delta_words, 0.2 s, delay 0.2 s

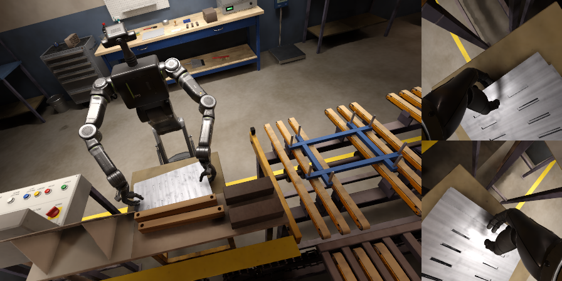R -607 1019 601, 56 82 14, -79 58 -21, 24, tips 15 28 124, 24 68 126, 7 66 125, -10 41 66, -21 39 59. L -232 1036 703, -62 77 -16, -74 -64 -20, 26, tips 15 -26 124, 24 -68 126, 7 -67 125, -10 -40 66, -21 -39 60. Base. Camera 1065, -13 70 70, 98 18 0

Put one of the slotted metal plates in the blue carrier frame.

R left 7 up 6 near 1 ccw 1 tipright 1 close 2t500498500i498489497m500502500l500500500 L right 1 up 2 tipaway 0 close 11t500492500i500501500m500508500r500500500l500501500 B500500500
